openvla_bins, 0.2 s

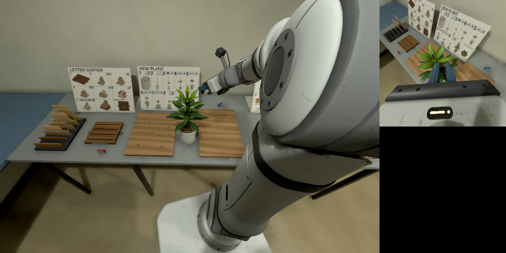R 56 -165 630, -54 0 84, 71 -54 46, 14. Base. Camera 739, 0 -66 -75

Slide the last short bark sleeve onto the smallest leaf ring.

108 130 125 128 129 130 1 128 128 128
